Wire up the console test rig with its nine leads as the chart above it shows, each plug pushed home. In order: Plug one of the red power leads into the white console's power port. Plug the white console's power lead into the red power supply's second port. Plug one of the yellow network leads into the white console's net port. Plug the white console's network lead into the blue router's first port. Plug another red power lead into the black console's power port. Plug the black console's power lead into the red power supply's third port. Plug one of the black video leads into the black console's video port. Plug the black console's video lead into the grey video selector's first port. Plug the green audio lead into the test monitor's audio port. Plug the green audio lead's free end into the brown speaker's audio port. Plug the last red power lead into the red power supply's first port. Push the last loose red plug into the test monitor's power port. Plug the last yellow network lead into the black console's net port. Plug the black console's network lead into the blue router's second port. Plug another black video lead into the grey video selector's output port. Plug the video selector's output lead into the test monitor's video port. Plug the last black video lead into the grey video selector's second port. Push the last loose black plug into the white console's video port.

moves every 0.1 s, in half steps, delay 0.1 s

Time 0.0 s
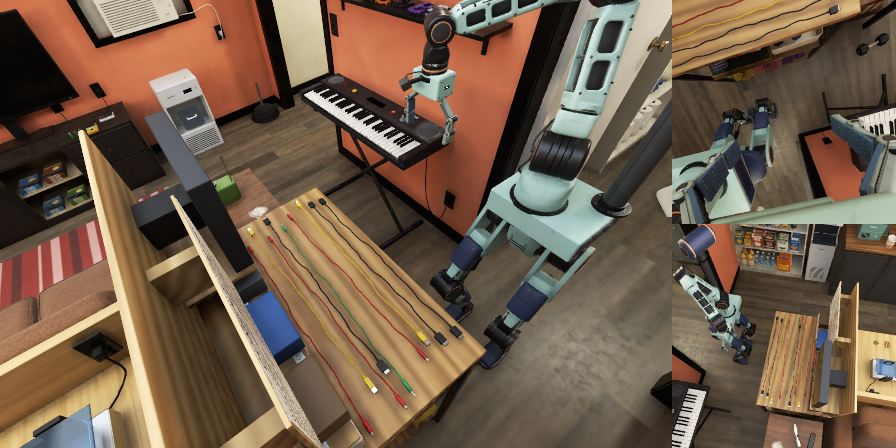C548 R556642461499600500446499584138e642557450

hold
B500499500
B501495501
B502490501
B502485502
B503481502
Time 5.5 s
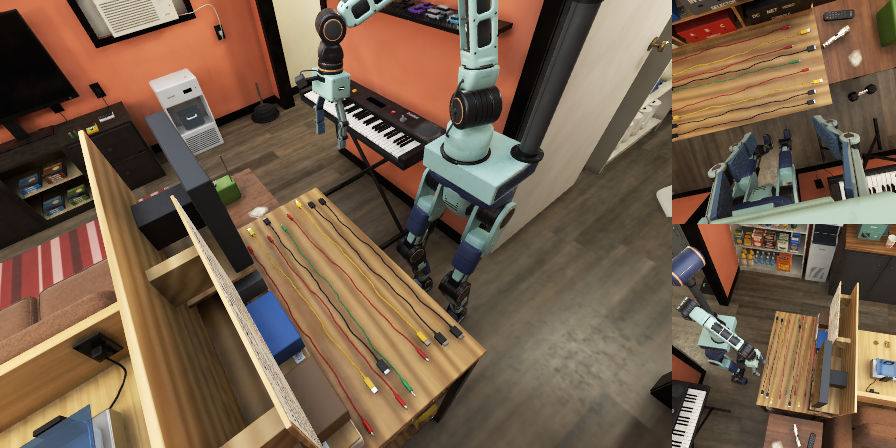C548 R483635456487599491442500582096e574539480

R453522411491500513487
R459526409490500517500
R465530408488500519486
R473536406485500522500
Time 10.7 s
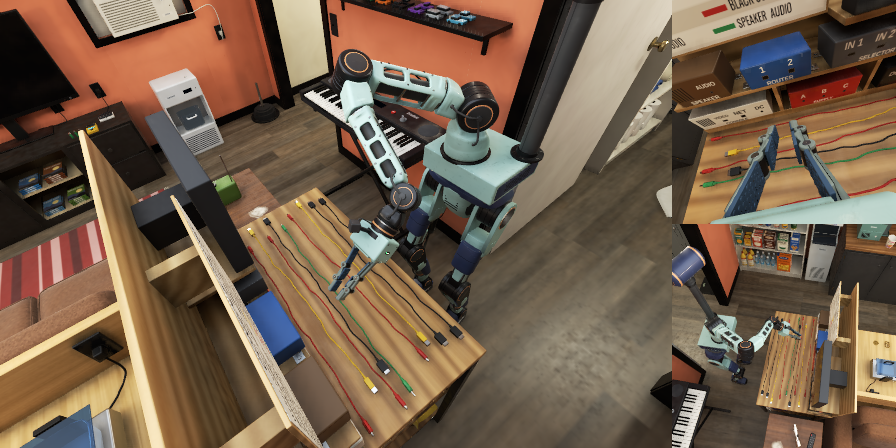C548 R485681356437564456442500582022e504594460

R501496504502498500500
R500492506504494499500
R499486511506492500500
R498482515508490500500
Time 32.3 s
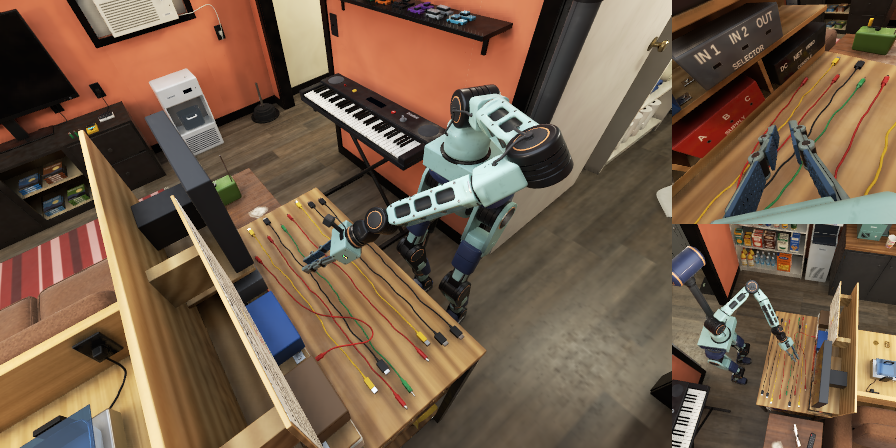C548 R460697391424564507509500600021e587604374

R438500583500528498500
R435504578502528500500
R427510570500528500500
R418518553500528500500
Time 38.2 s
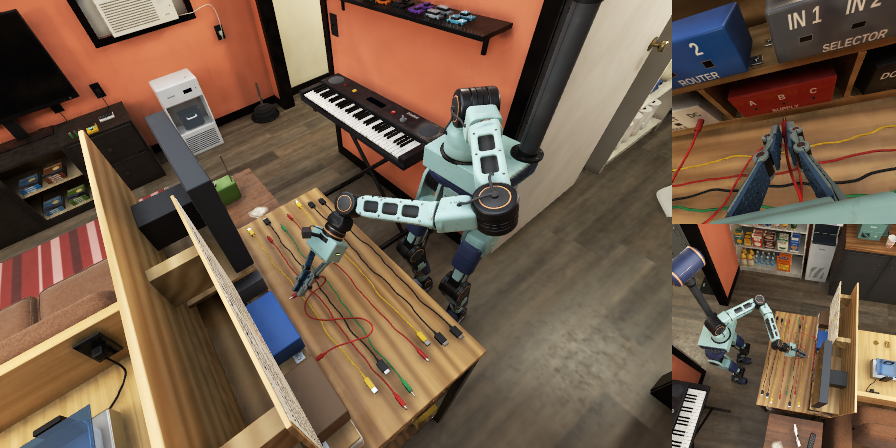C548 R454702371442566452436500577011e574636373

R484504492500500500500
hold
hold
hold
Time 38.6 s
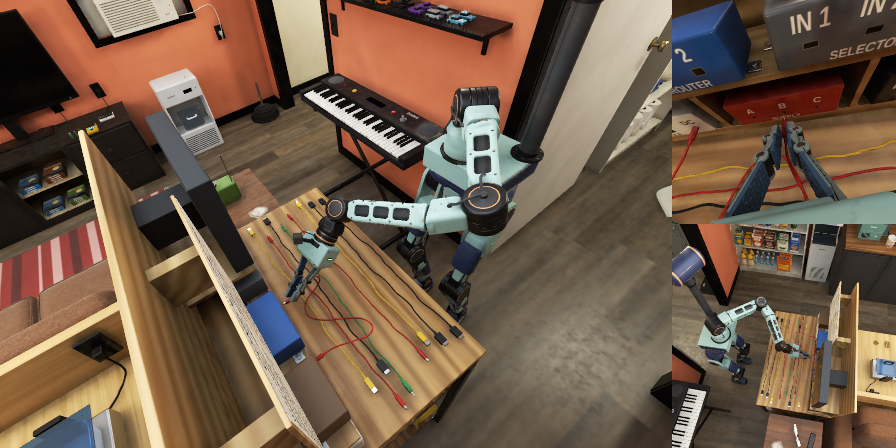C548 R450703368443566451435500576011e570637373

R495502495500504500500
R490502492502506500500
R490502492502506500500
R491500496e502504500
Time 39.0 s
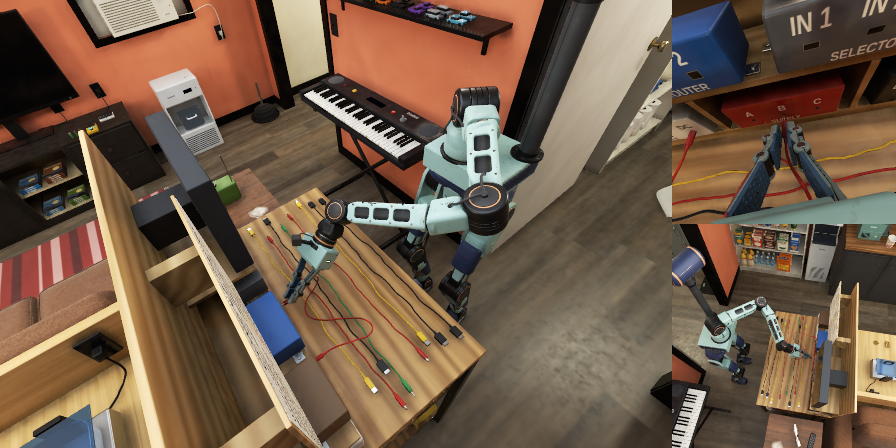C548 R448704367442566453437500578011e570636373

R493500496
R492500494
R492500494
R490500494
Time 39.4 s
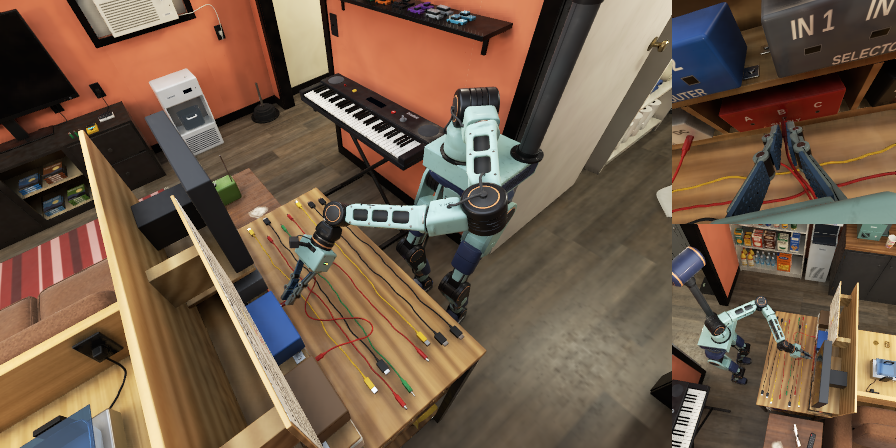C548 R447704366441567454438500578011e570637373

hold
hold
hold
R490500492
R485498489
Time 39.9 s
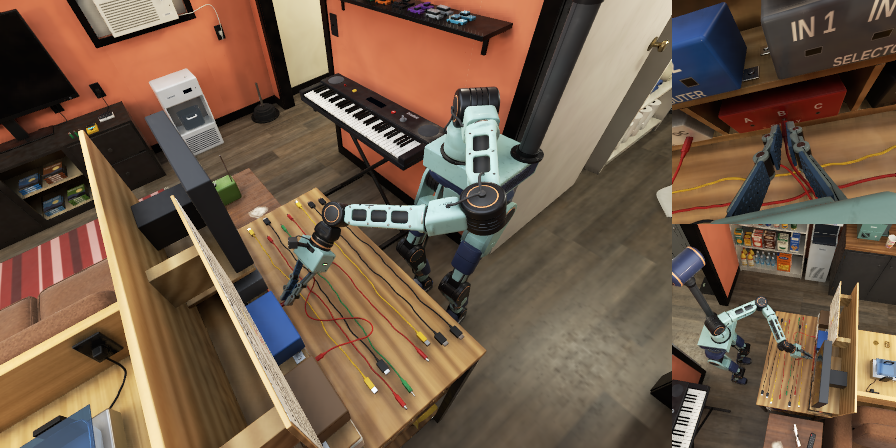C548 R446704366442567454438500578011e569636374

R480498486
R479498482
hold
hold
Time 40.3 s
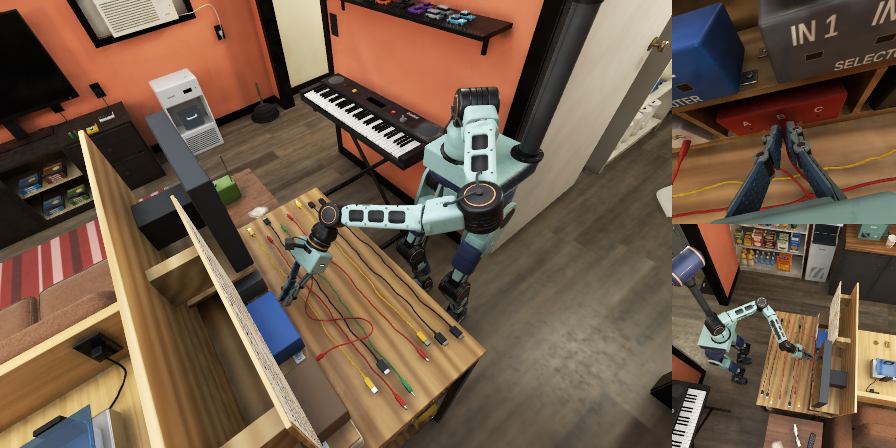C548 R445704365442568455438500579011e567635374

R492498492
R497500495
R501500498
R504500499
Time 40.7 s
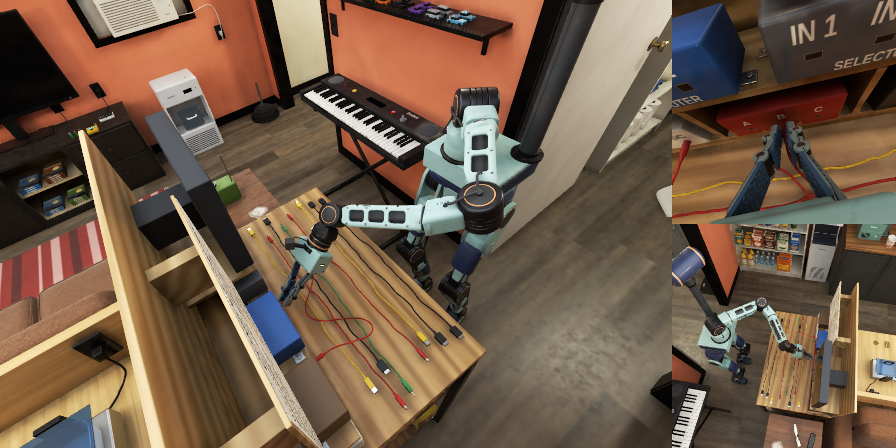C548 R445704365442567454438500579011e567636374

hold
hold
R504500499500498500512
hold
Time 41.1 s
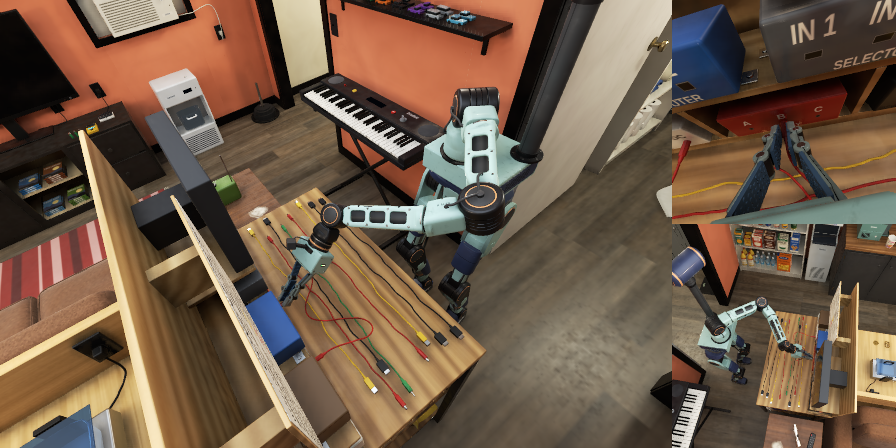C548 R445704365441566454438499579011e568636374

hold
hold
hold
hold
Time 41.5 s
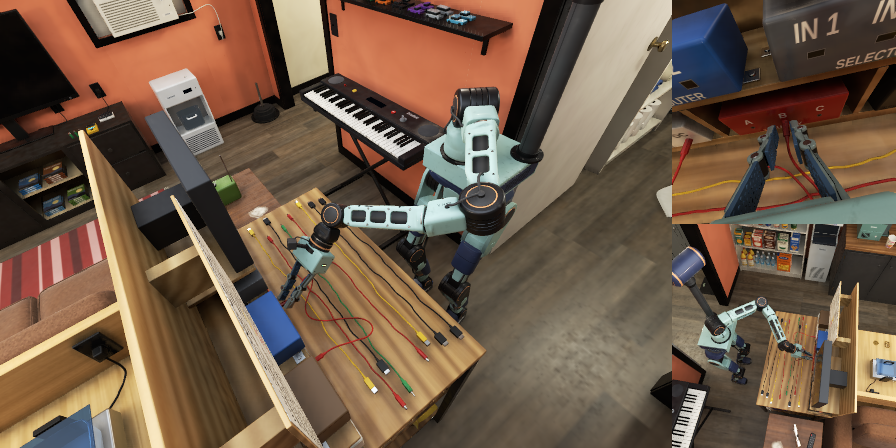C548 R445704365441566454438499578023e568636374

R507490504
R520474514
R537462524498496500500e521486495
R554458534498488500500e523486494
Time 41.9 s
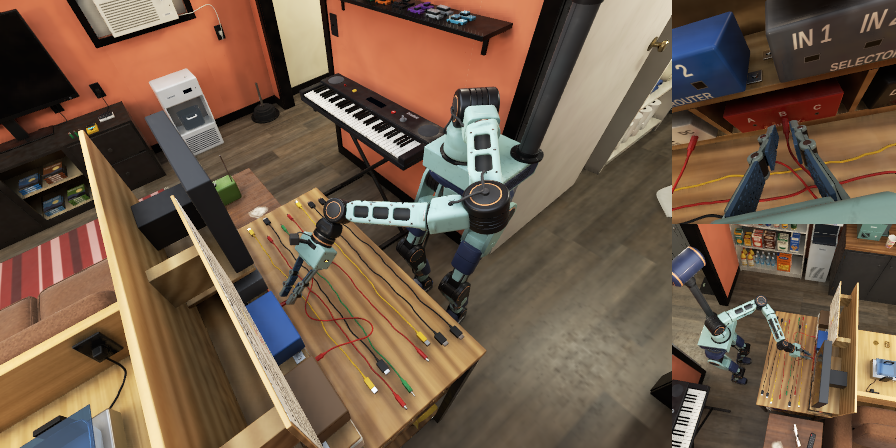C548 R448700367441566453437500578023e570635373

R563472538500478500500e512494497
R563492532500470500500e496510501
R556502519498466500500
R552504504498464500500
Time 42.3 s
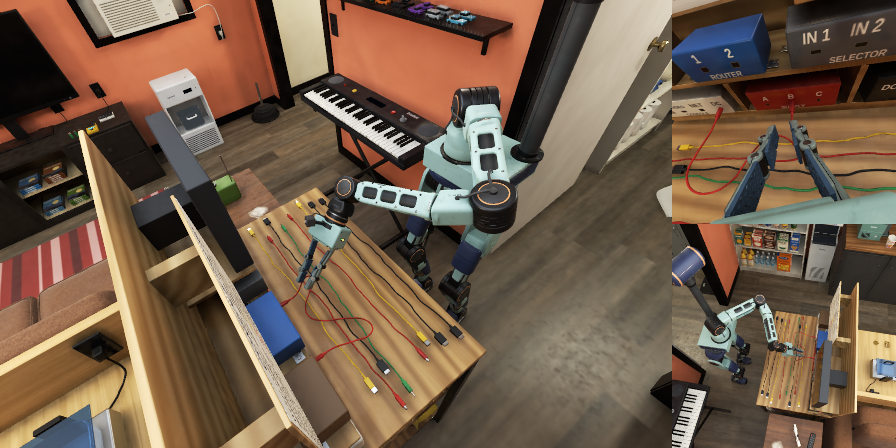C548 R462696375450566444425499566023e573634373

R548500486498464500500
R547498472500464500500e482482502
R542498461500464498500e480456501
R540494453500464498500e476448504
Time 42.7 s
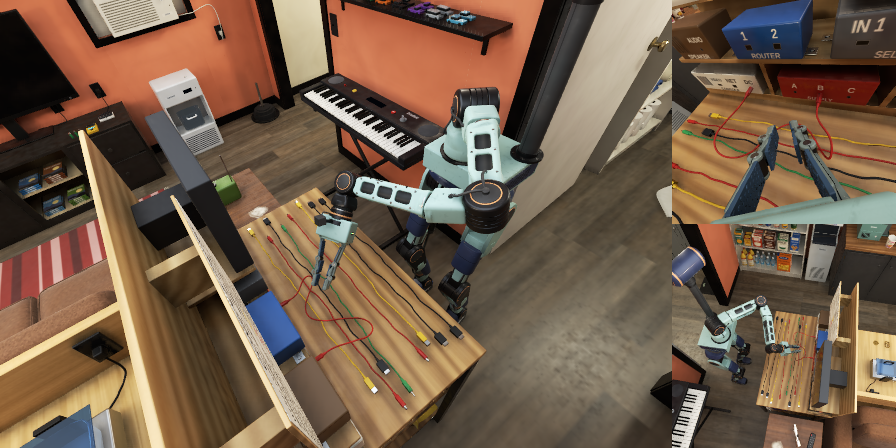C548 R472695371466565432410499544023e570634373

R538492447500462500500
R538492445500464500500e483454506
R537492443500464498500e481440507
R537490439500464498500e487464505
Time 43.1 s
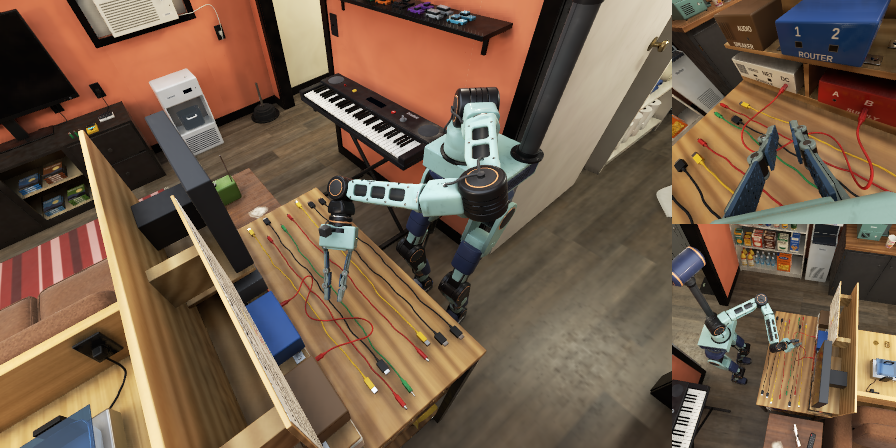C548 R481694359486565425402499518023e566624374

R533496440500466500500
R532500438500466500500
R530504437500464500500e485498506
R526508438500464500500e479492507
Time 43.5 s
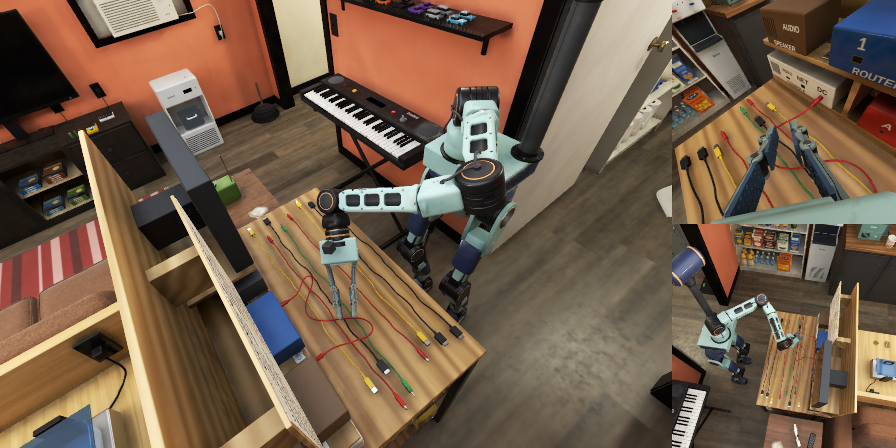C548 R489693346507565424400499491023e564620374

R521514437500466500500e473502509
R519522434500466500500e471522507
R512534433500466500500
R507544430498466500500
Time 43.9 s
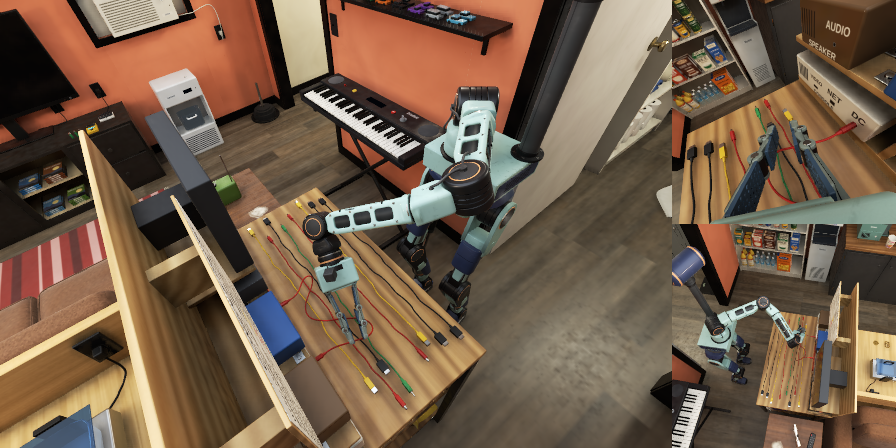C548 R494697332527565429407500464023e559622376

R503548435498470500500
R501540444500476500500
R502532458500482500500
R499524469498488500500e472534519
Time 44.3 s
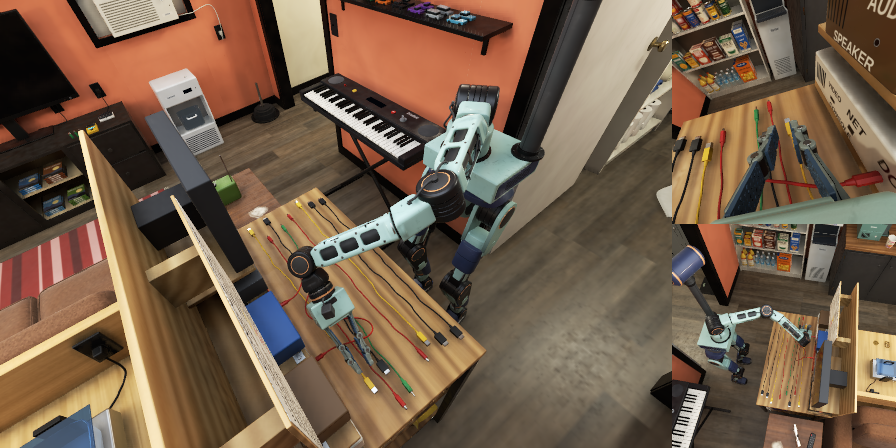C548 R495706318543565437417500444023e547631381

R500514482498492500500
hold
hold
hold
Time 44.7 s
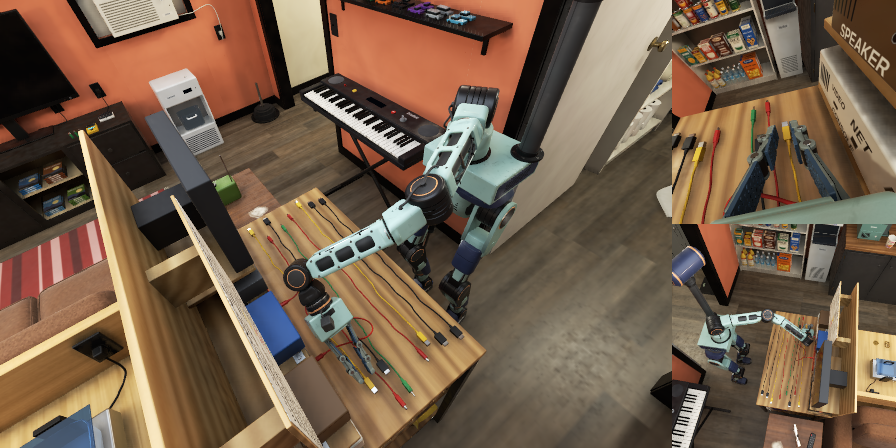C548 R495709315546565440421500439023e542636384

hold
R503512495
R506522490500498500500
R506530490
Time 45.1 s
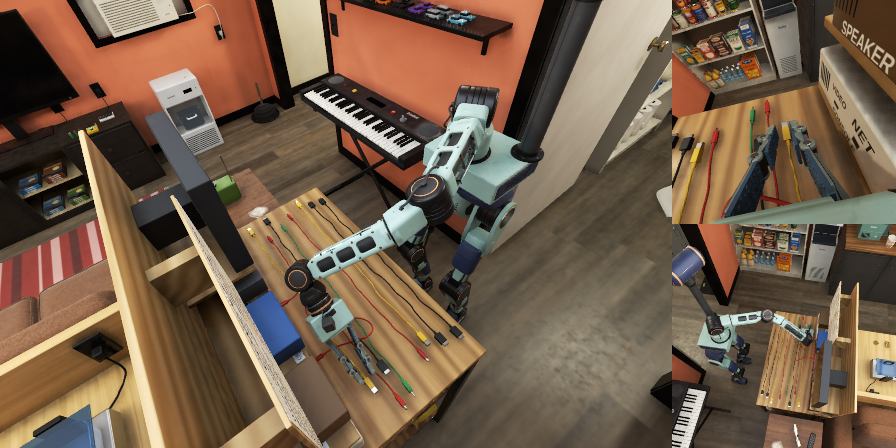C548 R496710315546565439420500439023e542636384

R503530495
R502522500
R500514500
R500508500
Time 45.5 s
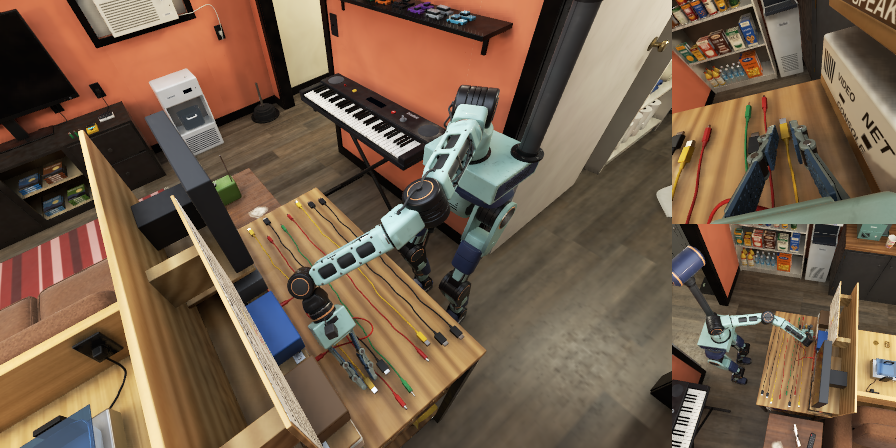C548 R496716314547565440421500439023e541640385

hold
hold
R500500500500500500477
hold
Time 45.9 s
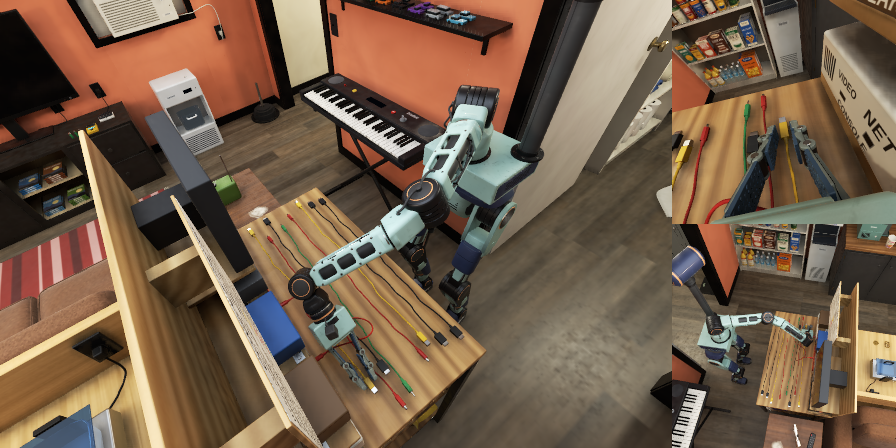C548 R496717314546565440421500439023e541640385

hold
hold
hold
hold
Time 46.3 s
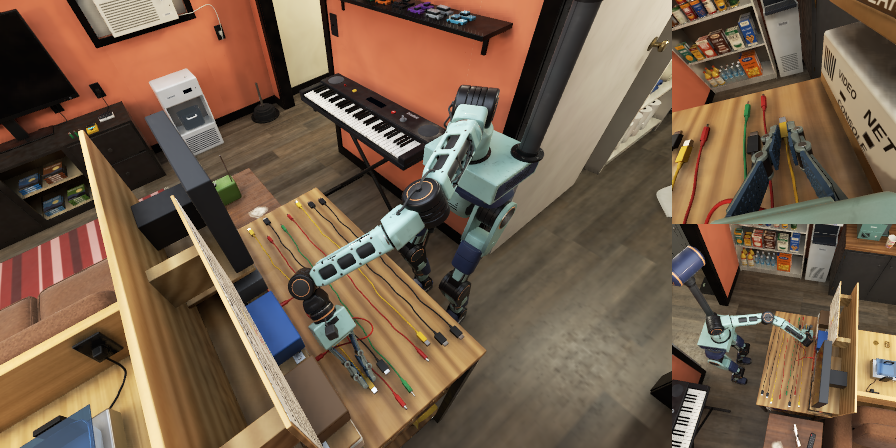C548 R497717314546565440421500439013e541640386

hold
hold
R507478511500504500500
R516458523500510500500
R525452525500520502500e575452453
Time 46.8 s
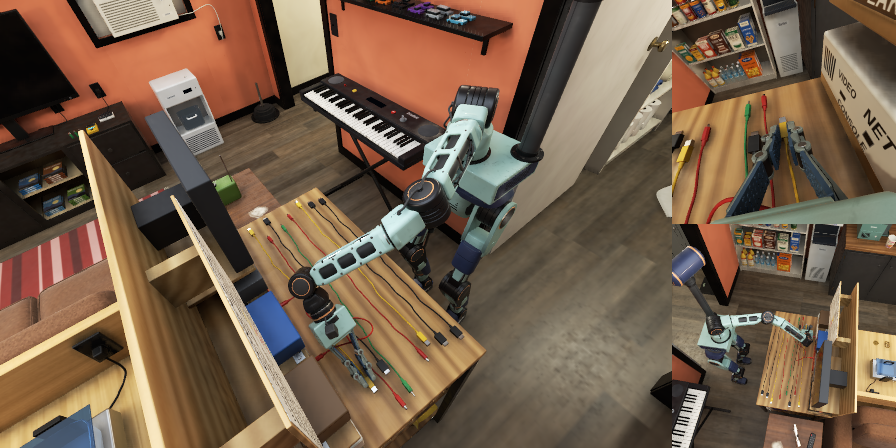C548 R497715315546565439420500440013e543638384

R527458524502528500500e584456457
R526468520502532500500
R521478518502534500500
R520486514501536498500
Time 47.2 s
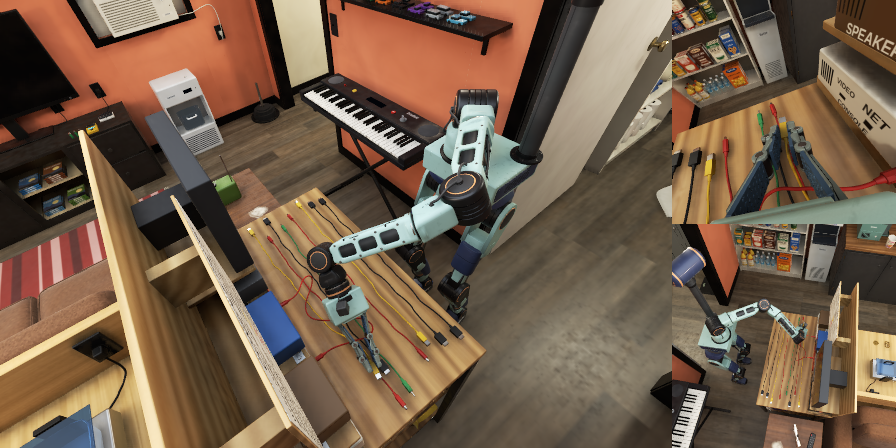C548 R502706320531565431409499458013e561628375

R517492512500536498500
R515492511500536500500e573472488
R513494511502536500500e572476490
R511494510502536500500e569472495
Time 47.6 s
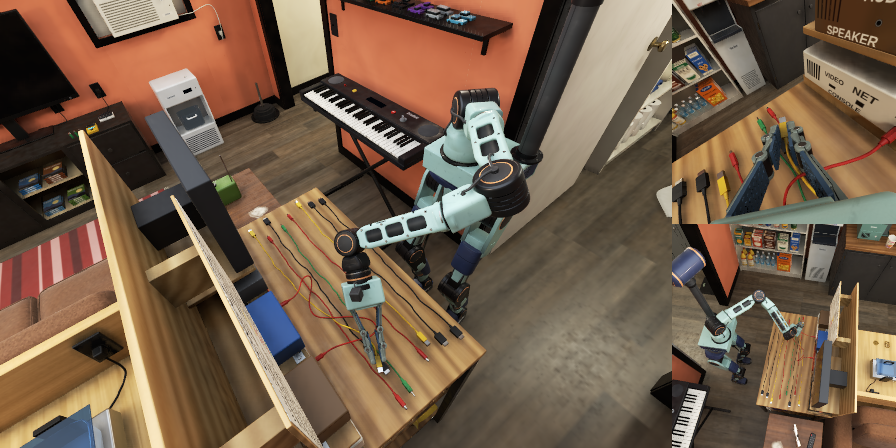C548 R505703323512564424401500484013e576620372

R506494509500536500500e564474499
R504494507500536500500
R501494506500536500500
R498496507500536500500
